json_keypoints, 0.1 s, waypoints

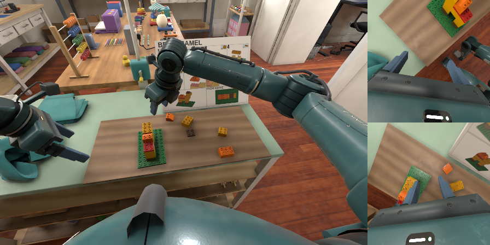R 525 1 859, 27 24 -93, 67 -74 0, 47. L 395 232 870, 20 -28 -94, -82 -57 0, 100. Base. Camera 109 -14 1206, 68 -12 -72, -17 -99 0
{"right": {"points": [493.6, -28.3, 971.0, 503.0, 25.5, 859.0, 548.0, -24.0, 859.0]}, "left": {"points": [371.0, 265.7, 982.9, 345.6, 198.1, 869.9, 443.7, 266.7, 870.2]}, "base": [0.0, 0.0, 0.000]}

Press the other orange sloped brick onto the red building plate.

{"right": {"points": [552.7, -67.0, 957.9, 541.0, -12.2, 846.6, 601.5, -40.8, 846.3]}, "left": {"points": [370.9, 266.2, 982.9, 345.6, 198.4, 870.0, 443.7, 267.1, 870.2]}, "base": [0.7, 0.5, 0.000]}
